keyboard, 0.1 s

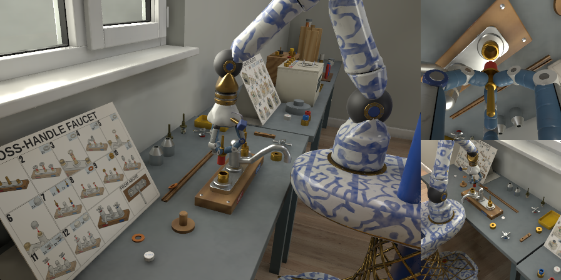R 52 418 917, -1 100 0, -100 -1 4, 9, tips 0 -13 132, 11 6 132, -11 6 132. Base. Camera 556, 2 38 92, 100 -5 0

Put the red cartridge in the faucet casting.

> d3 f5 s4 x9
